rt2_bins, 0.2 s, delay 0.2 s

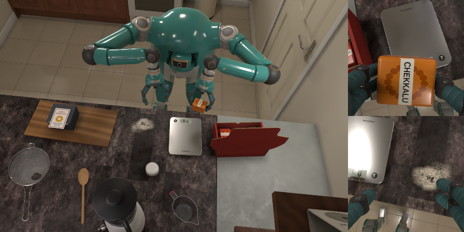R 417 -109 160, 41 11 -91, 25 -97 0, 84, tips 0 -51 145, 12 50 147, -12 50 147. L 418 110 152, 41 -10 -91, -27 -96 -1, 61, tips 0 39 145, 12 -39 146, -12 -39 146. Base. Camera 1224 2 1317, -53 -1 -85, -9 100 4

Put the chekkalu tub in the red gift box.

0 128 128 128 128 128 128 84 128 128 128 128 128 128 128 128 128 128 128 128 128 128 128 161 128 128 128 128 128 128 128 128 128 125 149 144
